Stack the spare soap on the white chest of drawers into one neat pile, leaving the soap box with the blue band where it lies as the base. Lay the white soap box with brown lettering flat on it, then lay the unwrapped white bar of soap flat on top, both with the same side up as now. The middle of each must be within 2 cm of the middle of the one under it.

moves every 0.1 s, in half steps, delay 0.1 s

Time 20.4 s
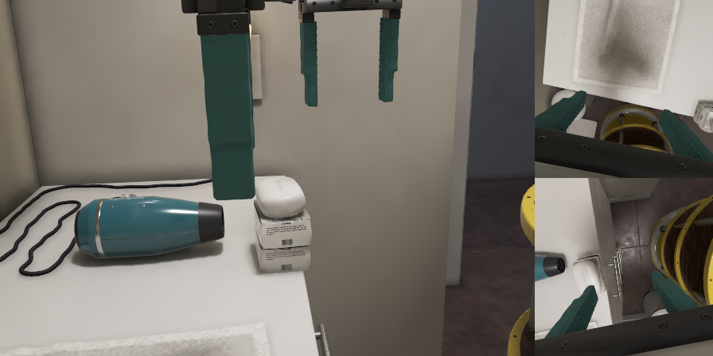C517 R520529428500600501599500513081e596426458 L491527351500600500497500600110e577438356

hold
hold
hold
hold
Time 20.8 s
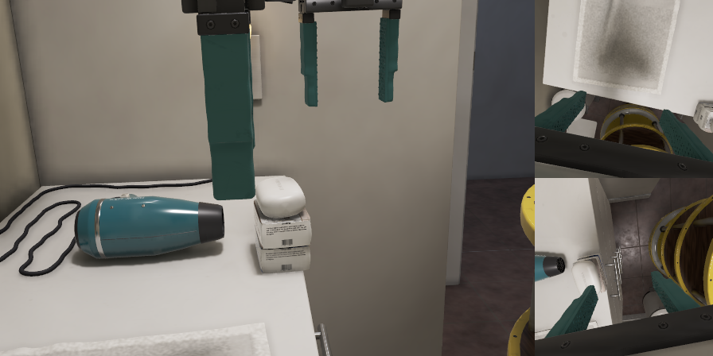C517 R520529428500600501599500513081e596426458 L491527351500600500497500600110e577438356

hold
hold
hold
hold
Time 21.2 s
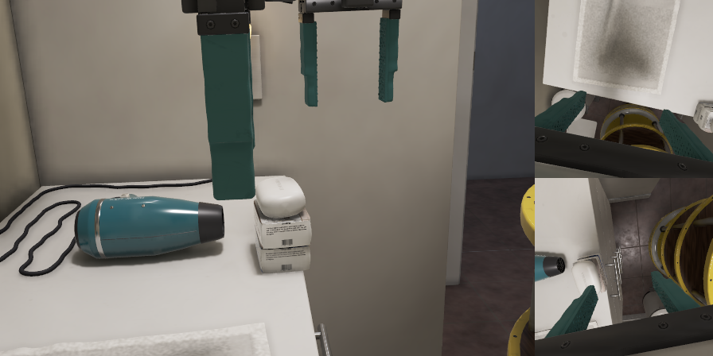C517 R520529428500600501599500513081e596426458 L491527351500600500497500600110e577438356

hold
hold
hold
hold
